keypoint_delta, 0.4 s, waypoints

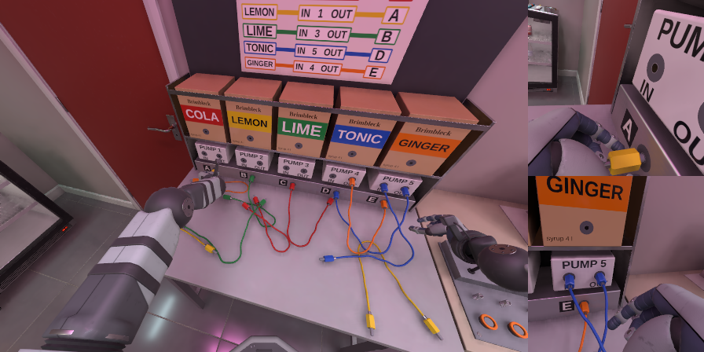R 412 458 273, -37 77 52, 82 1 57, 17, tips 13 19 105, 13 59 105, 6 36 62, -8 34 56. L -229 608 626, 26 52 81, 96 -15 -22, 15, tips 13 -20 104, 13 -60 106, 6 -37 60, -8 -34 54. Base. Head 0 45. Camera 650, 0 71 71, 100 0 0

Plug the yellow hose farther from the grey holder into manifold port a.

R500500500503500503496500498t500500500i500500500m500500499r500500500 L485502482514500493506501499t500501500i500500500m500501503r500500504 B500500501
